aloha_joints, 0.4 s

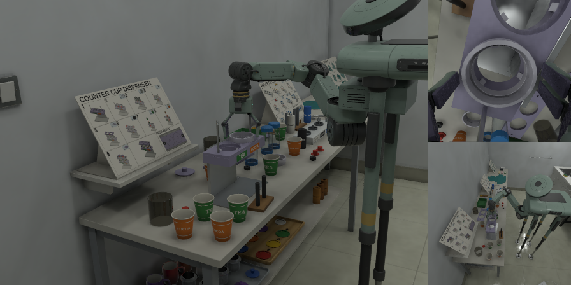R joints 56 112 -70 118 -62 95 -43, 606 63 219, 1 0 -100, 94 35 1, 107. Torso joints 607. Base. Camera -186 1445 682, 53 -80 -29, -84 -54 -4
[0.979, 1.955, -1.226, 2.061, -1.077, 1.665, -0.756, 0.89, 0.607, 0.000, 0.000, 0.000]

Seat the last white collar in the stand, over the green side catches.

[1.129, 1.936, -1.144, 2.032, -1.046, 1.751, -0.843, 0.94, 0.607, 0.000, 0.000, 0.000]
